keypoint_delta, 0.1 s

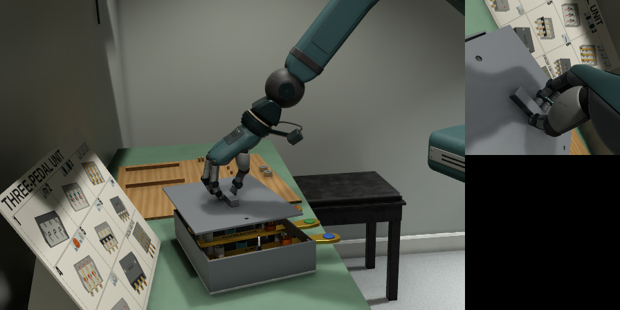R -28 348 990, -9 97 22, -95 -2 -31, 12, tips 15 33 124, 24 59 125, 7 60 125. Base. Camera 1261, -1 27 96, 100 4 0

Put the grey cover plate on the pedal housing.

R522510486486500496509500502t502528488i497485494m498484493 B500500500
